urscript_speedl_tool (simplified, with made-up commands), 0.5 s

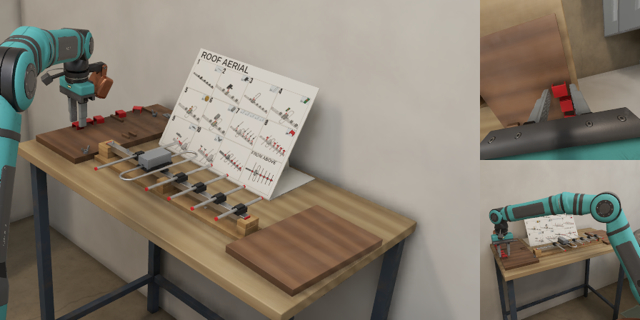R -415 688 1667, 0 100 0, -71 0 70, 38. Camera 731, 3 42 91, 100 -8 0

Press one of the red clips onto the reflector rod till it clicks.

speedl(in_tool([-0.001, 0.000, 0.004, 0.00, 0.00, 0.00]), a=5)
rq_move(221)
